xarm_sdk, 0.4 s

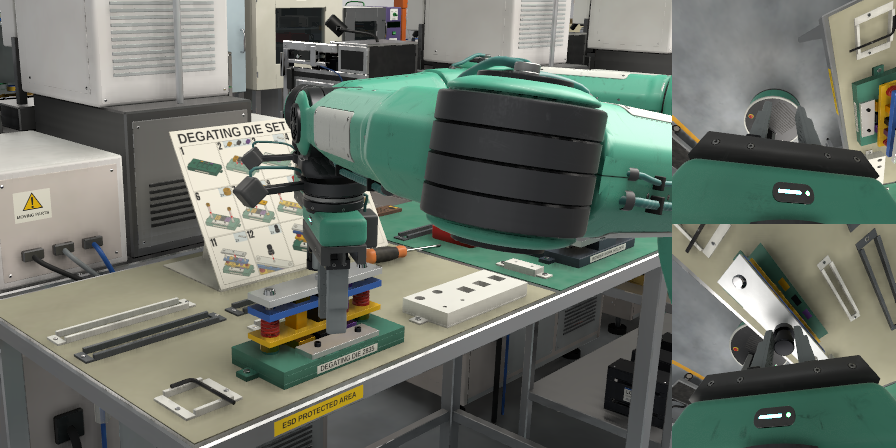R 607 86 147, 0 0 -100, 63 -77 0, 29. L 452 354 180, 0 0 -100, 61 -79 0, 35. Base. Camera 74 1137 522, 42 -87 -27, -90 -43 1
right.set_servo_cartesian([607.0, 85.9, 146.8, 180.0, 0.0, 39.2])
right.set_gripper_position(225)
left.set_servo_cartesian([452.3, 354.3, 179.7, -180.0, -0.1, 37.4])
left.set_gripper_position(273)
base.move(0.0, 0.0, 0.0)

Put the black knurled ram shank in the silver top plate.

right.set_servo_cartesian([606.1, 86.3, 141.7, 180.0, 0.0, 39.2])
right.set_gripper_position(145)
left.set_servo_cartesian([452.2, 354.3, 179.8, -180.0, -0.1, 37.4])
